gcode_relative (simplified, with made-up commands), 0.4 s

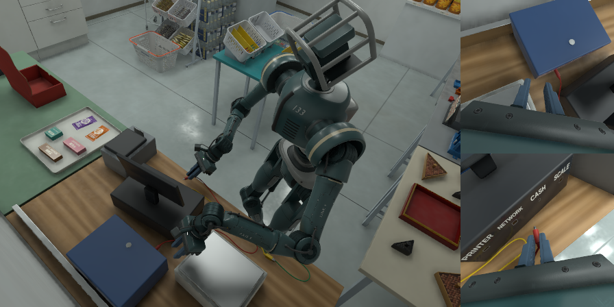R 461 -74 56, 70 9 -71, 14 -99 2, 10. L 578 297 162, 53 0 -85, 0 -100 0, 27. Base. Camera 614 706 1080, -26 -63 -74, -95 28 10

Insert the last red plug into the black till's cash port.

T1 G91 G1 X0.6 Y4.5 Z3.2 A0.0 B0.2 C24.9 S0.0
